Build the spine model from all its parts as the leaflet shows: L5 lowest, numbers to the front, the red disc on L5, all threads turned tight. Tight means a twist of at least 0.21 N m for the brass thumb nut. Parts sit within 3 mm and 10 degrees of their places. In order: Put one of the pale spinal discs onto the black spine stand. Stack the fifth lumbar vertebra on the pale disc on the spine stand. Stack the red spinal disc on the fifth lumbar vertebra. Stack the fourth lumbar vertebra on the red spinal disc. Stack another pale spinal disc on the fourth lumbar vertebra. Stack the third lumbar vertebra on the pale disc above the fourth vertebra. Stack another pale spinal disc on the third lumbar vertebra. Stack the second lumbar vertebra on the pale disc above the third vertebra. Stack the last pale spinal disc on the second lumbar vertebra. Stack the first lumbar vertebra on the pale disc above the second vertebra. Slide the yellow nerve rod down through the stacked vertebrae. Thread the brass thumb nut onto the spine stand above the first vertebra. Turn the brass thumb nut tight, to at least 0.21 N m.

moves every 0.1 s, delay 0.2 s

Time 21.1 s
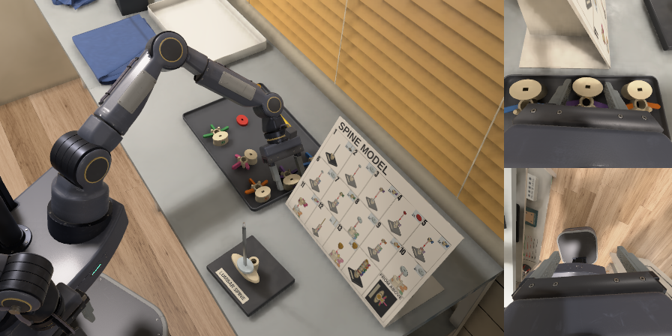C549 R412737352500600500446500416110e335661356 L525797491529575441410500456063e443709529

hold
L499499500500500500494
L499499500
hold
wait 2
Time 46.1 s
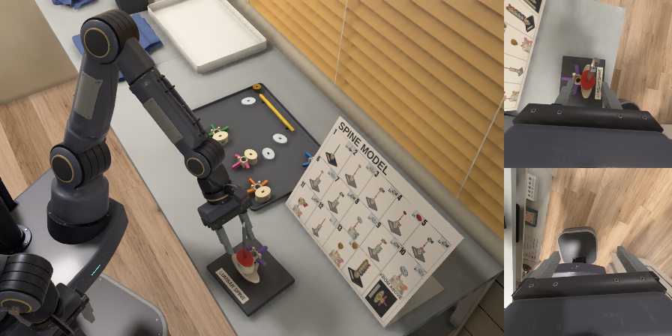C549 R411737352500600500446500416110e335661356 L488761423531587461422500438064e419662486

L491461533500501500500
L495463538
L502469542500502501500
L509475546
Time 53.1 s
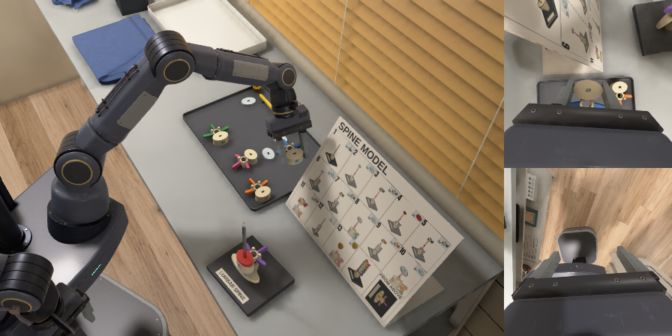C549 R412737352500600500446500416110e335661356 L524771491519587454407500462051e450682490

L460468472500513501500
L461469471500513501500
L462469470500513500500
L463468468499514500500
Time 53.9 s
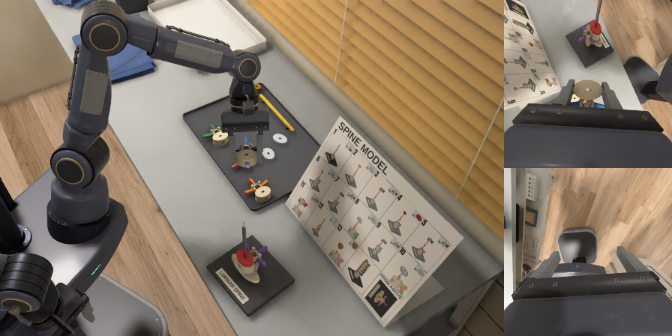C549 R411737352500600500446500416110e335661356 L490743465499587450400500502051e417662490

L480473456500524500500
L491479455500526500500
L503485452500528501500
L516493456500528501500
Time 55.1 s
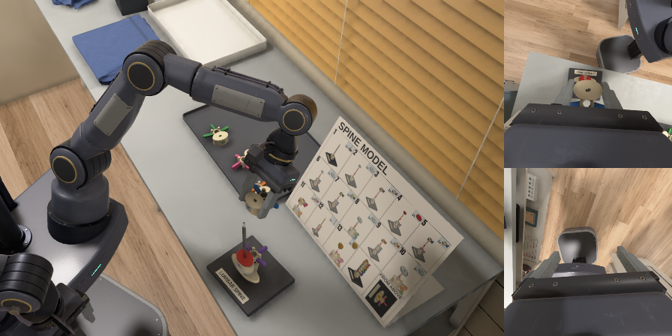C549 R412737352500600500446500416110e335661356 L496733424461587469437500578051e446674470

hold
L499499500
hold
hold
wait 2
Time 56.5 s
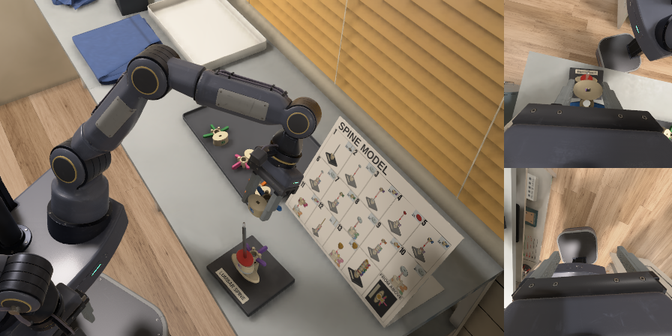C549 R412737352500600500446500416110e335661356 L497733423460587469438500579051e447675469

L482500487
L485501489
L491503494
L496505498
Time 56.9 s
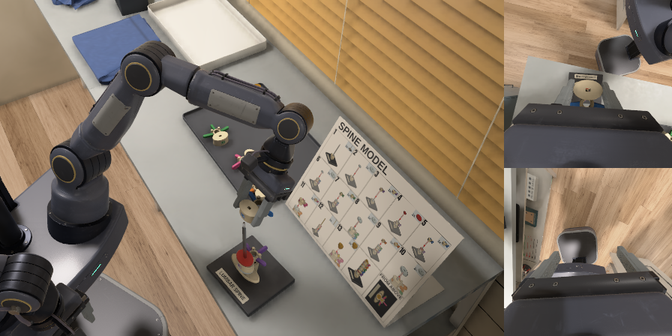C549 R412737352500600500446500416110e335661356 L492733419460587470439499579051e444673469

L498505499
L499505500
L499506501
L499509501
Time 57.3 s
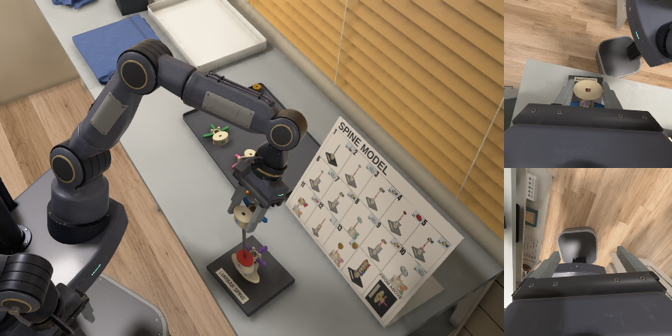C549 R412737352500600500446500416110e335661356 L490735417460586470439500579051e443672469

L499511500
L499514500
L499516500
L499521501
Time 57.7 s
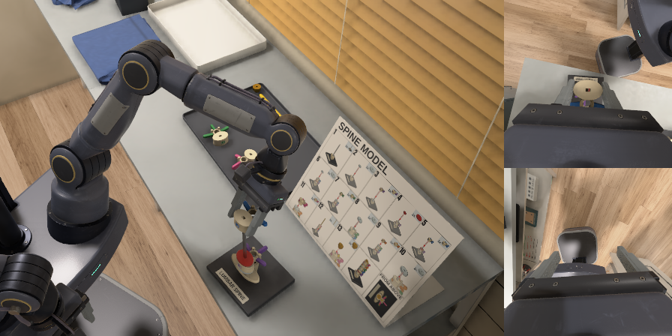C549 R412737352500600500446500416110e335661356 L490739418460586470439500579051e444673469

L499525501
L499531501
L499536501
L499538501
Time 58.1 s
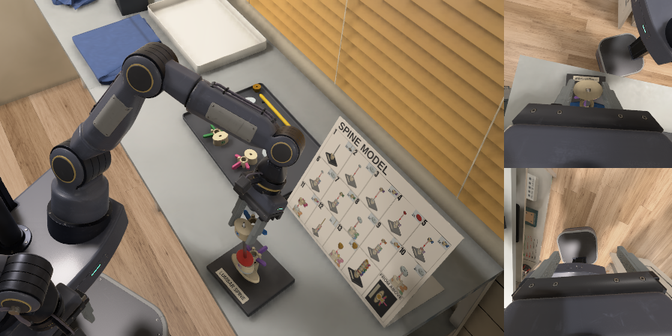C549 R412737352500600500446500416110e335661356 L490750417460586469439500579051e447675468

L499536501
L499529501
L499521501
L499514501
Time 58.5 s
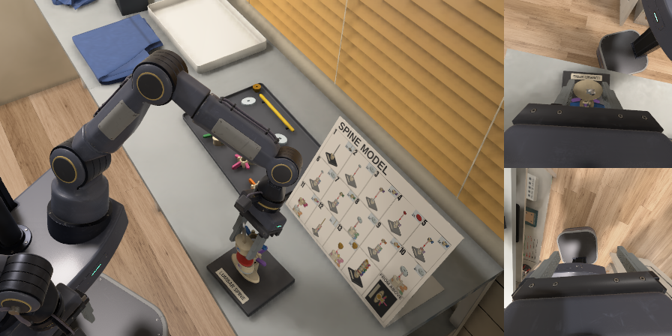C549 R412737352500600500446500416110e335661356 L490764417460586469439500579051e450678467

L499509501500500499516
hold
hold
hold
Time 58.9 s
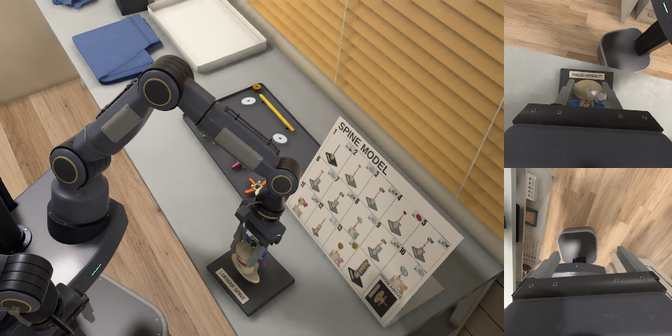C549 R412737352500600500446500416110e335661356 L490771418461587469439500579051e453680466

L499499500
hold
hold
hold
L501495502
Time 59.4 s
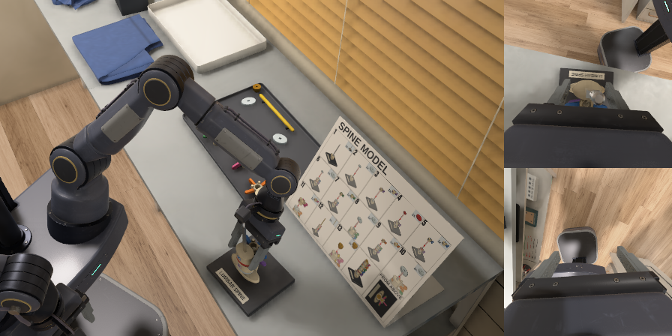C549 R412737352500600500446500416110e335661356 L490771418461587469439500579067e453680466

L503490504
L508481507
L511473510500499500494
L513470516500497500500
L514472521500494500500
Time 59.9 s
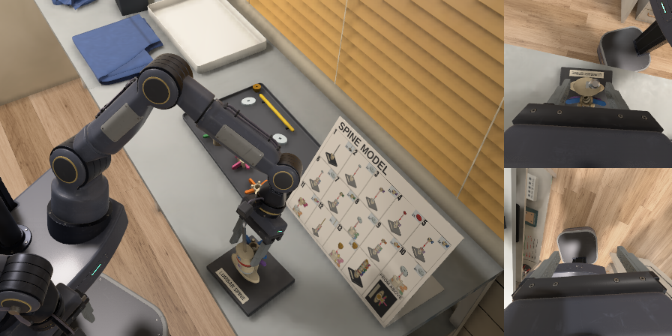C549 R412737352500600500446500416110e335661356 L492766420461587469439500579067e452679467

L513482529500488500500
L510492536500482500494
L509501544500477501500
L510506549500473500496
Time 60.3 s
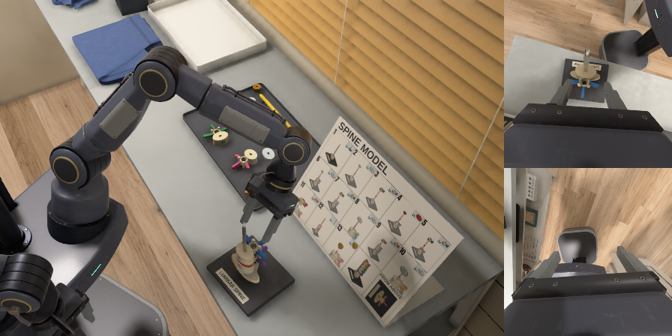C549 R412737352500600500446500416110e335661356 L498757428464587466431500573061e449677471

L511509552500472500500
L510510550500474500500
L511511552500474500500
L511512552500474500500
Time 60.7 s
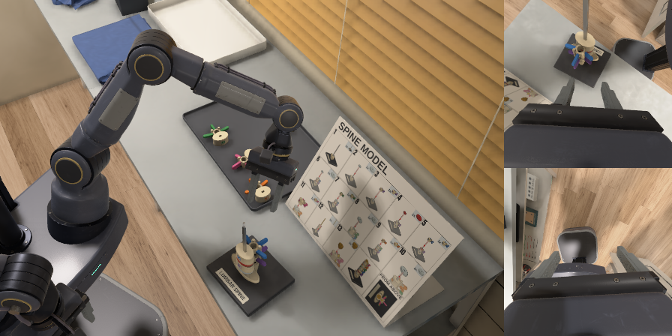C549 R411737352500600500446500416110e335661356 L503759450480586454408500539051e444674482

L512512553500474499500
L511513552501475499500
L510512550501477500500
L510513551500477500500
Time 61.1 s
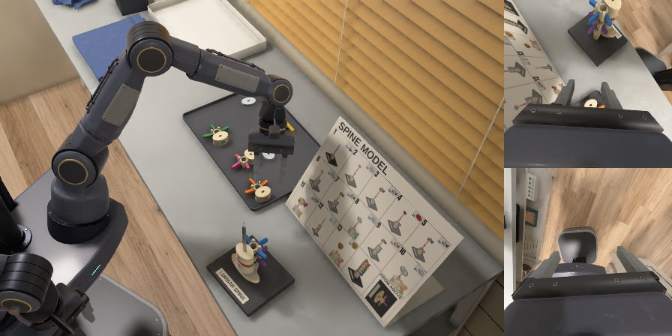C549 R412737352500600500446500416110e335661356 L508764470497586450400500506051e442674487

L511514554500476500500
L510514553500477499500
L509514553501478499500
L508514553501478500500
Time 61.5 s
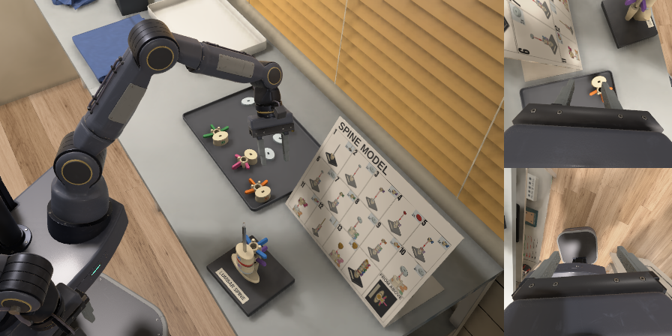C549 R412737352500600500446500416110e335661356 L513771494516586452405499468051e445678494

L507514552500478500500
L507515553500478499500
L506514550500480499500
L505514546501482500500
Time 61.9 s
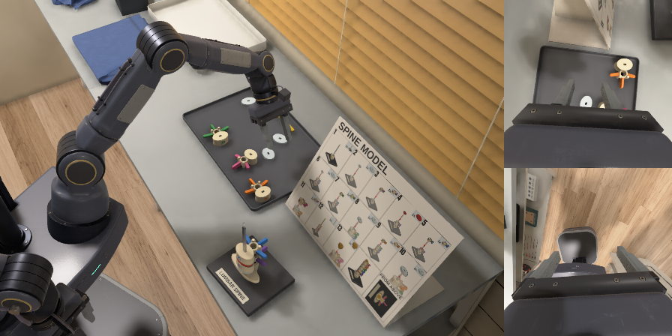C549 R412737352500600500446500416110e335661356 L517776514528587459418499443051e448683498

L504517535501486500500
L502519522500491499500
L500516511500495499500
L499510504
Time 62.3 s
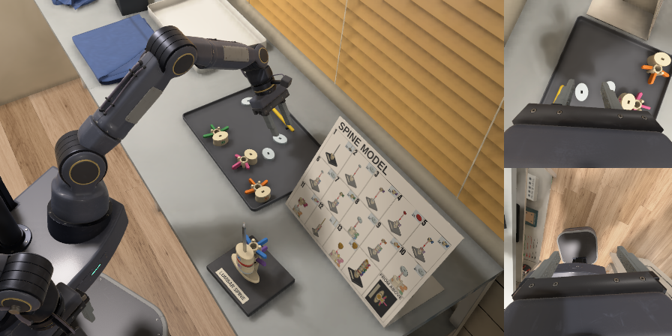C549 R412737352500600500446500416110e335661356 L519783533538587468435500424051e451690504

L499505500
hold
L499500500
hold
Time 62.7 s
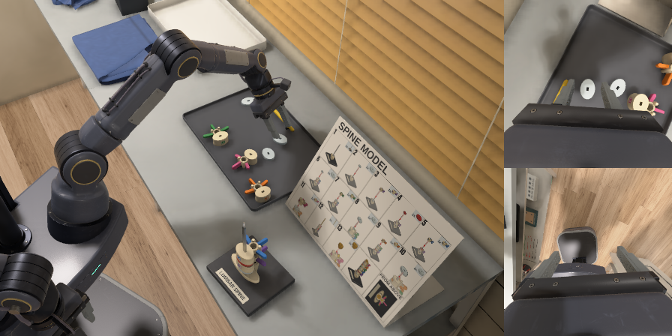C549 R412737352500600500446500416110e335661356 L520789536540586469439500421051e453694506

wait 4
L499498499
hold
hold
L499499499
hold
hold
L499503500
L498508500
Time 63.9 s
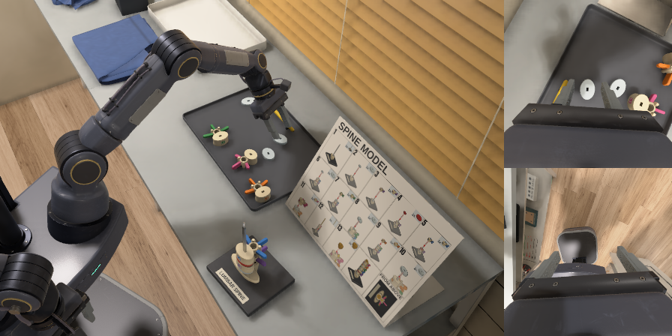C549 R412737352500600500446500416110e335661356 L520789535540586469439500421051e453694506

L498514499
L498516499500501500500
L498513499
L499508500
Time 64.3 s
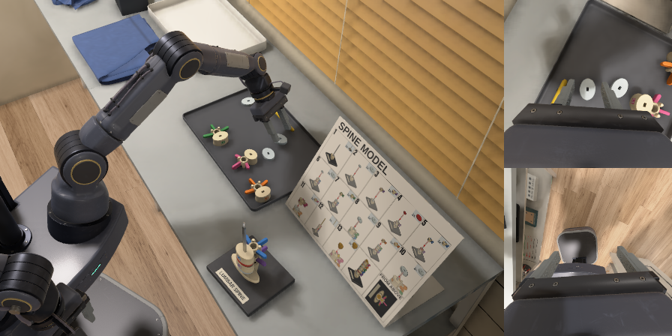C549 R412737352500600500446500416110e335661356 L520794535540586469439500421051e454697507

L499503500
L499501500
hold
hold
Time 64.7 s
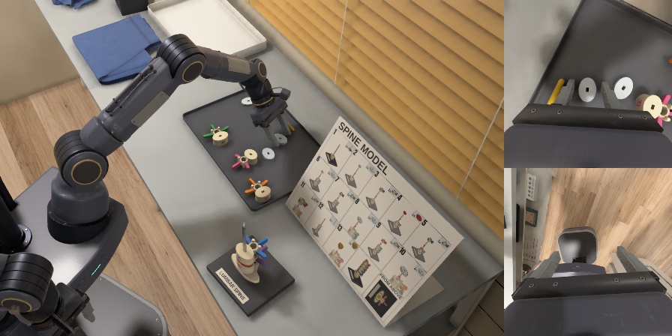C549 R412737352500600500446500416110e335661356 L520797535539587469438500422051e455698508

hold
L499499500500500500494
hold
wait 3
L498499500500500500494
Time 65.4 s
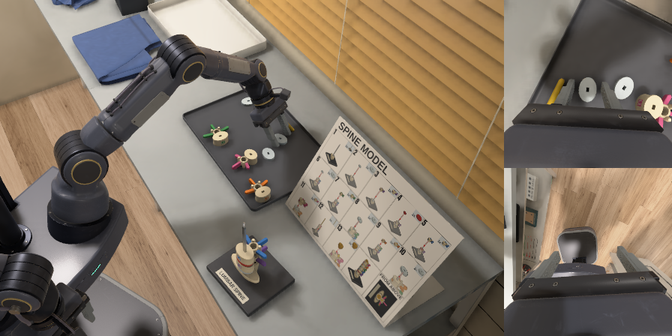C549 R412737352500600500446500416110e335661356 L520797535539587469438500422045e455698508

hold
L499499500500500500494
hold
L499499499500500500494
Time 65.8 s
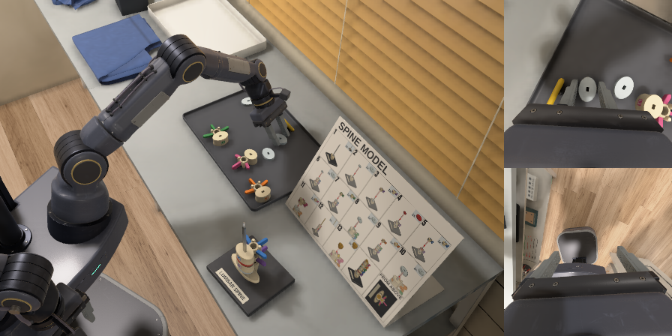C549 R412737352500600500446500416110e335661356 L519798535539587469438500422035e455698508

hold
hold
L499496500
L499491500
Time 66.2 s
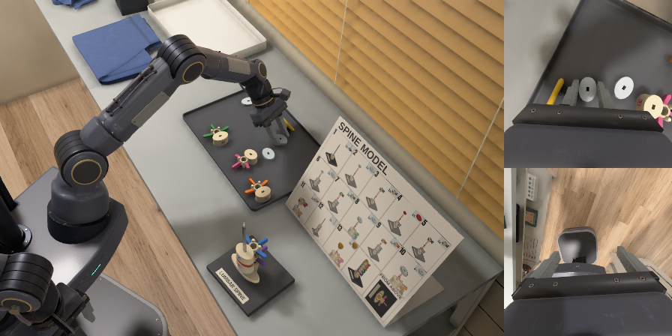C549 R412737352500600500446500416110e335661356 L520798535539587469438500422034e455698508

L498482497
L497473493
L494466484500501500500
L491465471500502500500
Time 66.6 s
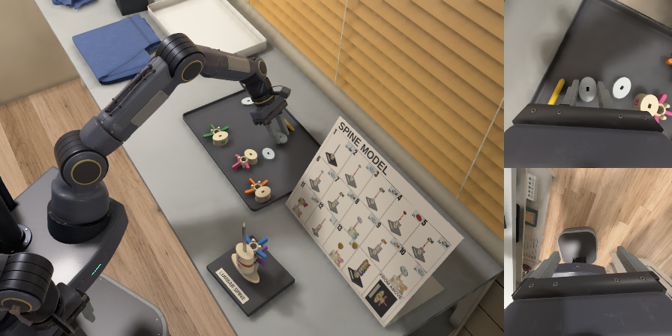C549 R412737352500600500446500416110e335661356 L519793535539587469438500421034e453694506

L488465462500503500500
L486467458500503500500
L486468456500503500500
L486469454500503500500
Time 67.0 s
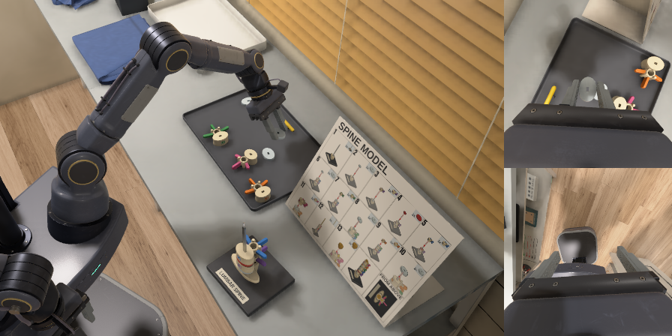C549 R412737352500600500446500416110e335661356 L516779522538587468436500423034e444680498

L486470455500503500500
L485470455499503500500
L485470455499503501500
L486472455500503501500
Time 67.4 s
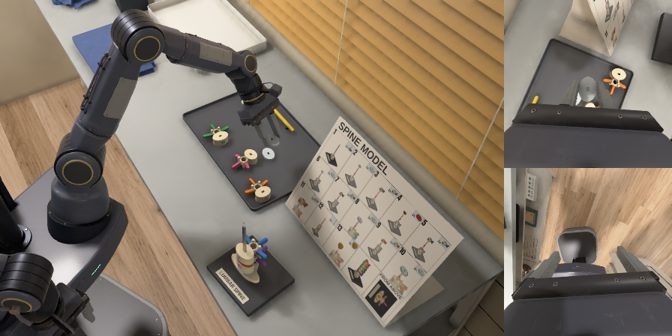C549 R412737352500600500446500416110e335661356 L511768506538587467433501425034e434670493

L486473453500503500500
L485473453500503500500
L484474453499503500500
L485475453499503500500
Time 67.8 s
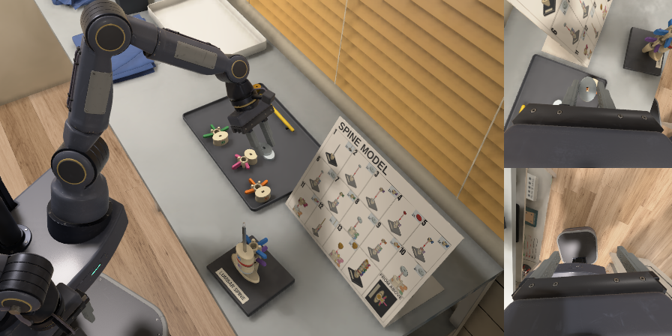C549 R412737352500600500446500416110e335661356 L505756486536587466430500428034e419663490

L485476452500503500500
L485477451500503500500
L484479451500503500500
L484480450499503500500
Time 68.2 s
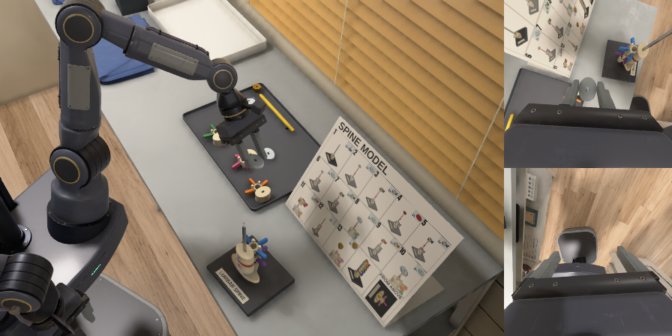C549 R412737352500600500446500416110e335661356 L498744464534587464427501432034e406661494

L484482450499503500500
L484485451500503500500
L485487454500503500500
L487490458499503500500
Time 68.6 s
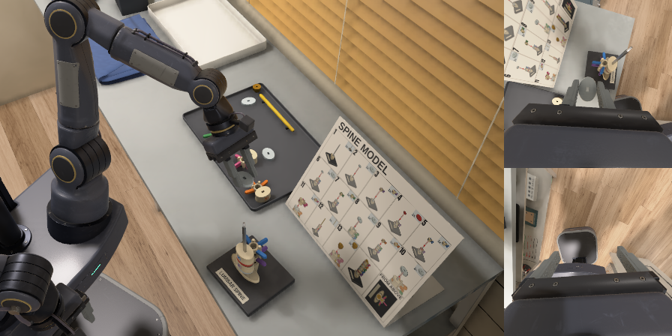C549 R412737352500600500446500416110e335661356 L492738445533586462425500434034e404661495

L490493469499502500500
L493495481
L496496491500501500500
L498498496
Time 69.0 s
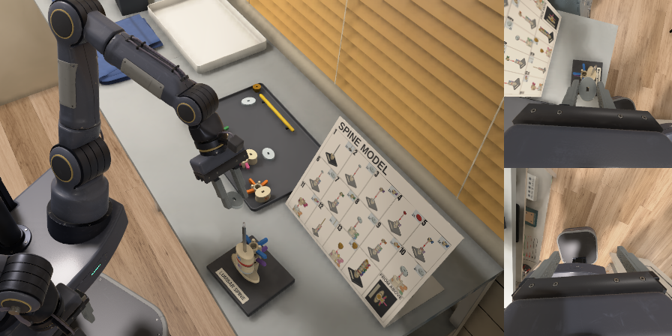C549 R412737352500600500446500416110e335661356 L487733427532587461422500437034e407661494

hold
hold
hold
hold
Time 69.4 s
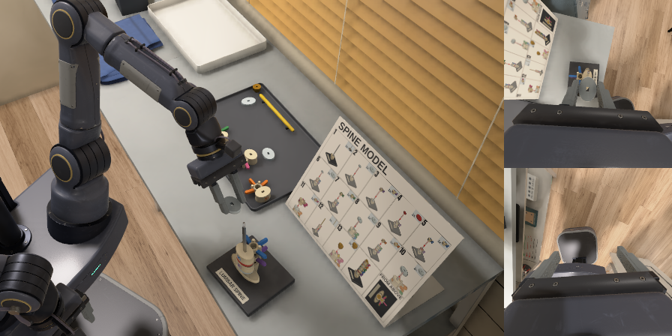C549 R412737352500600500446500416110e335661356 L487733425531587461422500438034e408661494

hold
hold
L498500501
hold
hold
L499499501
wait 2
L501499498
L504499494
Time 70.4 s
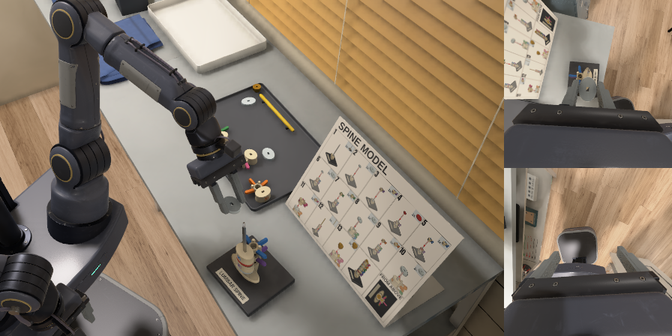C549 R412737352500600500446500416110e335661356 L486733426531587461422500438034e407661494

L507499489
L510499486
L511499486
L510500487
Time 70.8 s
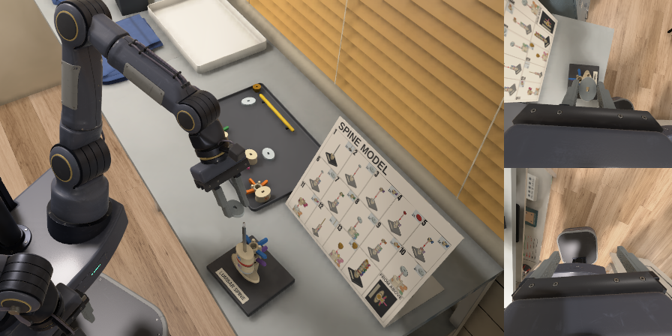C549 R412737352500600500446500416110e335661356 L490733422531587461422500438034e412661491

L507501491
L503503496
L500505499
L499506500
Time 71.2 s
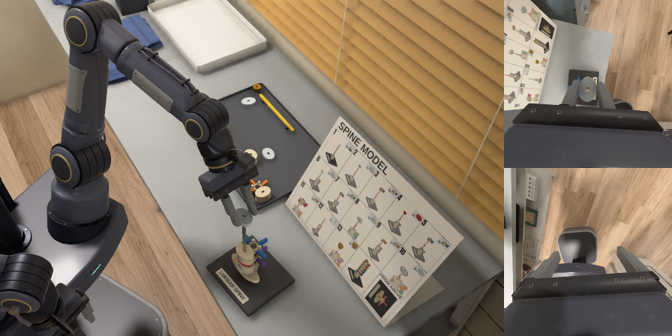C549 R412737352500600500446500416110e335661356 L493734418531587461422500438034e415661488

L499506501
L499506501
L499509501
L499513500
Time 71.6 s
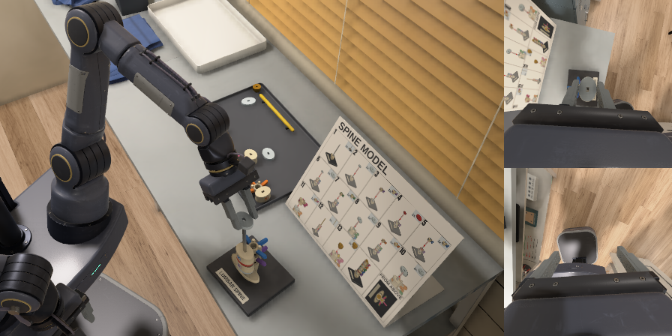C549 R411737352500600500446500416110e335661356 L493736417531586461422500438034e417662487

L500515500
L499517501
L499522501
L500529501
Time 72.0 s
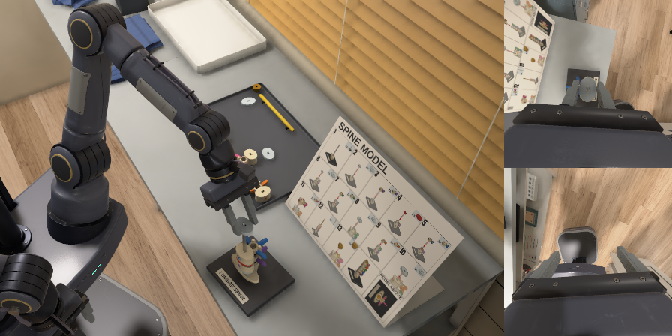C549 R412737352500600500446500416110e335661356 L493742417531587461422500438034e418662486

L500534501
L499536501
L499531501
L499523501
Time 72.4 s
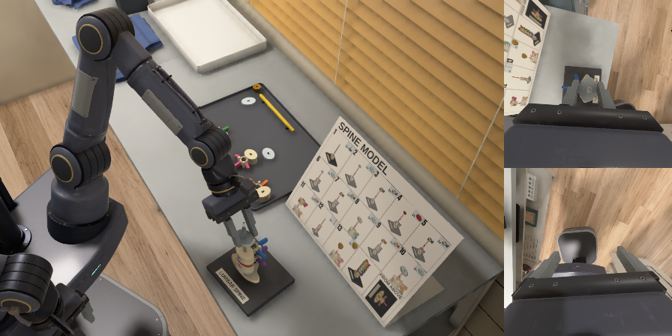C549 R411737352500600500446500416110e335661356 L493757417531587461421500438034e424663483

L500515501
L500510501500500500516
L500504501
hold
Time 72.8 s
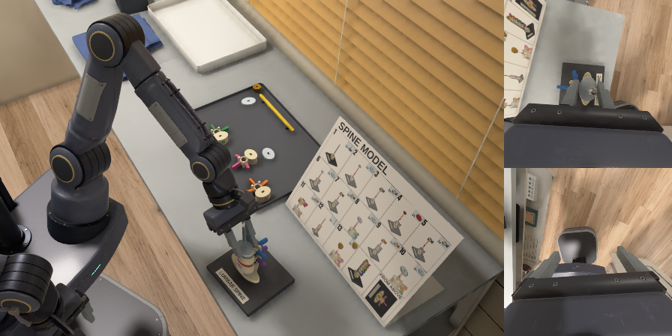C549 R411737352500600500446500416110e335661356 L493764417531587461422500438034e428664481

hold
L499499500
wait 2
L497495502
L495489505
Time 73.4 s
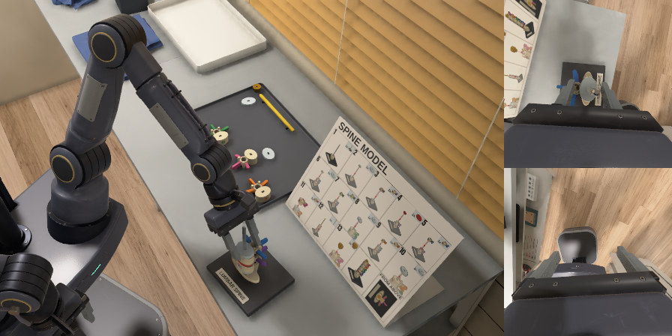C549 R412737352500600500446500416110e335661356 L493765418531587461422500438050e429665480

L491479509
L488471514500500500509
L487469521
L487474529500501500500
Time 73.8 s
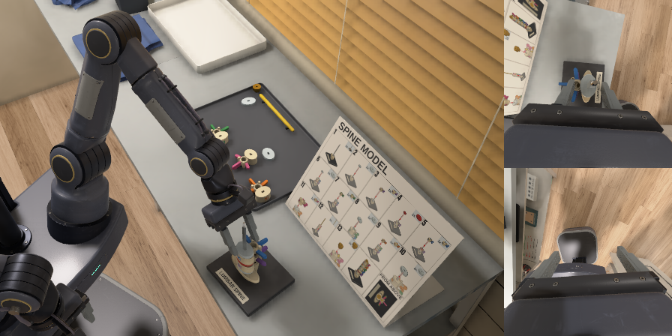C549 R412737352500600500446500416110e335661356 L491761419531587461422500438050e424663483

L489485539
L491496548500502500500
L491505553500503500500
L492509555500503500500
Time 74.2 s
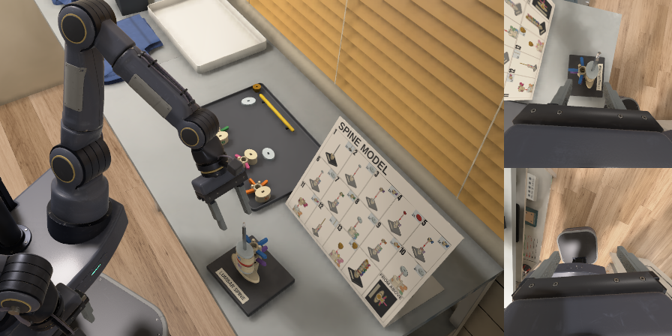C549 R411737352500600500446500416110e335661356 L487750432531586461421500439059e411661492

L492511556500503500500
L492512556
L492514554501503500500
L492515554501503500500
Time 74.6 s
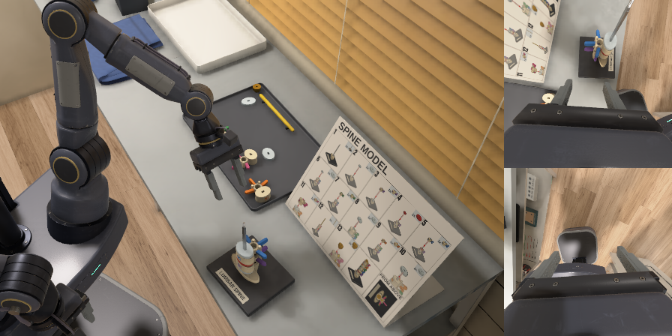C549 R412737352500600500446500416110e335661356 L483754457529586459418500442059e401661495

L492516554501503500500
L492517554500502500500
L493518554500503500500
L493519554
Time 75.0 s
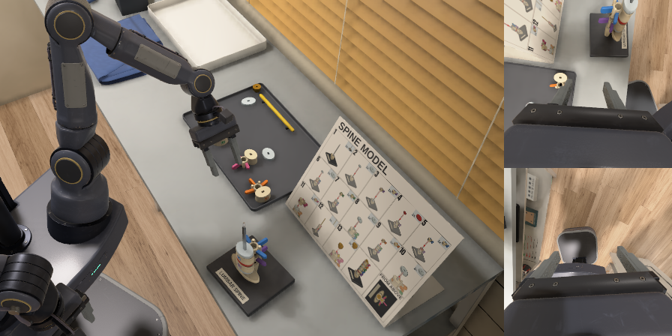C549 R412737352500600500446500416110e335661356 L480761480528586458416500445059e405661493

L493519552501503500500
L492520552501503500500
L492521553501503500500
L492521553500502500500e541524514
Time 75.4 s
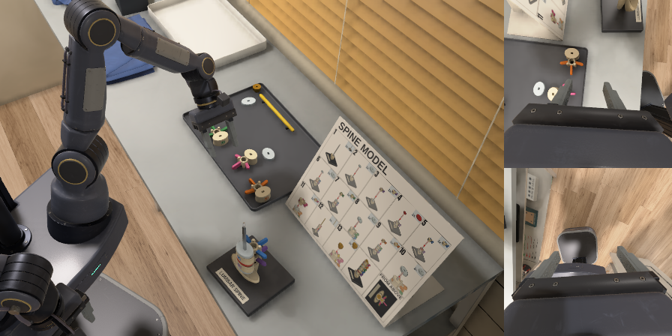C549 R412737352500600500446500416110e335661356 L478769502526586457414500448059e421664492

L492521551500502500500e536527520
L493521547500502500500
L494523538501502500500
L496524525
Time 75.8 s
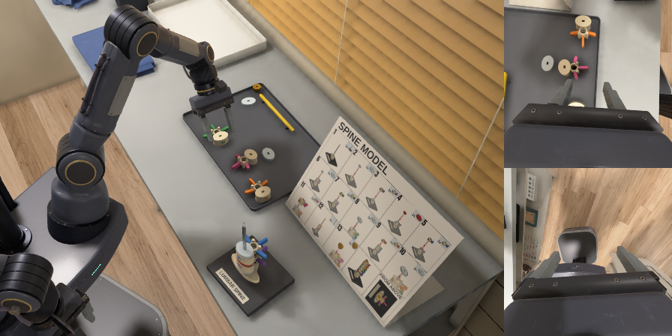C549 R412737352500600500446500416110e335661356 L475778524524586456413500451059e438676500

L497520514
L498513505
L499506500
L499502499
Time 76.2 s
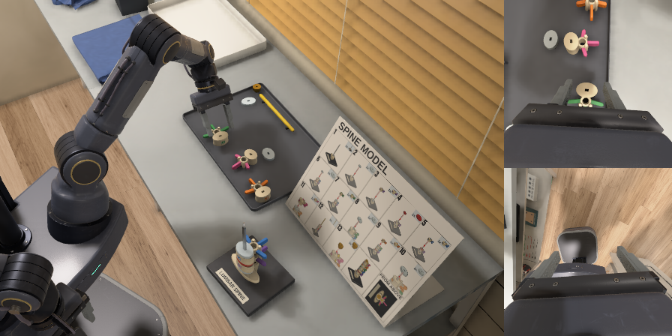C549 R412737352500600500446500416110e335661356 L474787534524587456412500452059e444683505

hold
L499500500
hold
hold
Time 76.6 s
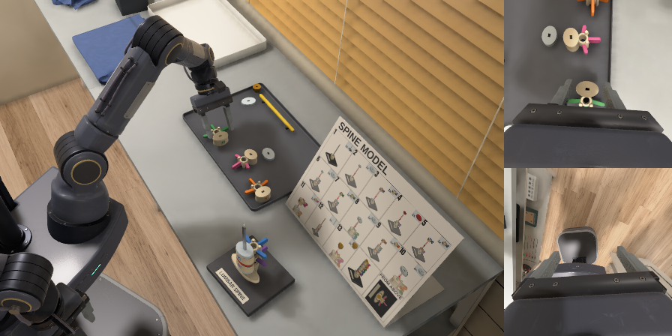C549 R412737352500600500446500416110e335661356 L474788534524587456412500452059e444684505

hold
hold
L499498499
L499498498
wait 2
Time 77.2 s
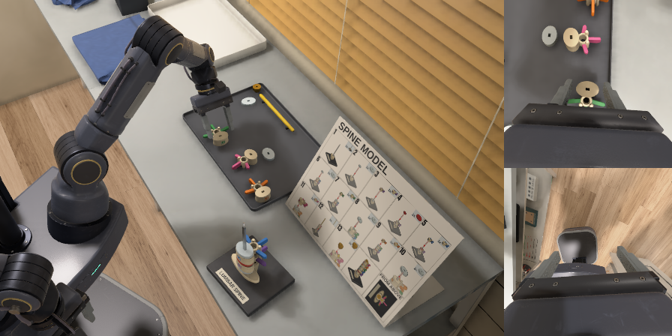C549 R412737352500600500446500416110e335661356 L474788534524587456412500452059e444684505

hold
L498504500500501500500
L498509500500502500500
L499515500
L499518500
